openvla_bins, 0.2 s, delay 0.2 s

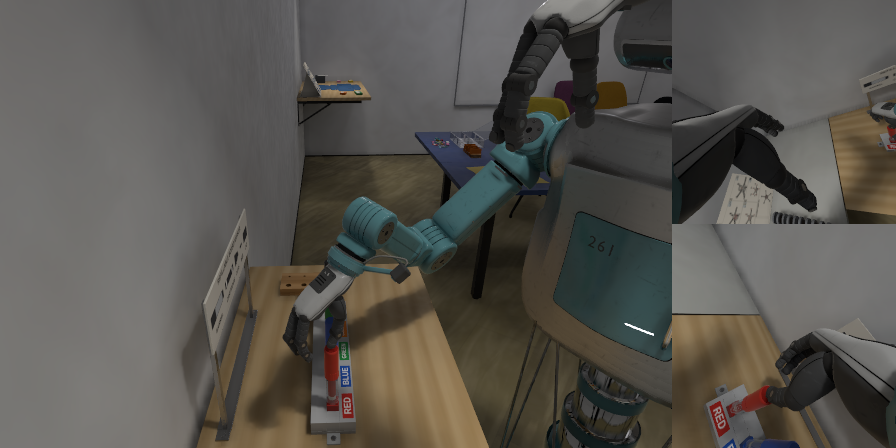R -28 203 700, 0 91 42, -86 21 -46, 31, tips 16 25 124, 24 70 125, 7 71 125. L 191 -91 380, 1 90 43, 85 -23 47, 96, tips 15 12 123, 21 -106 124, 4 -106 125. Base. Camera 1465, -1 -90 -43

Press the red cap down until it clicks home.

128 130 129 128 128 128 91 127 128 128 128 128 128 128 128 128 128 128 128 128 128 128 255 128 128 128 128 128 128 128 128 128 128 128 128
